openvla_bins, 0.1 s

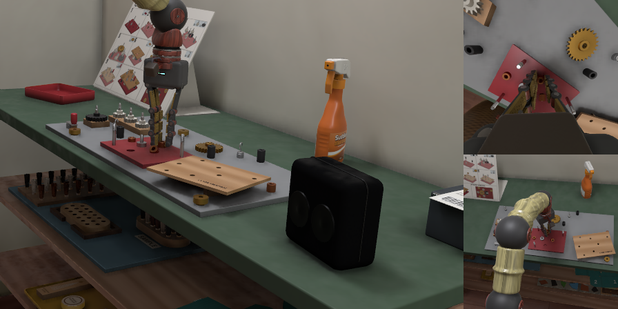R -158 -40 1587, -7 96 25, 96 14 -24, 16. Base. Camera 435, 7 -96 -26

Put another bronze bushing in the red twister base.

128 129 128 128 128 128 15 128 128 128
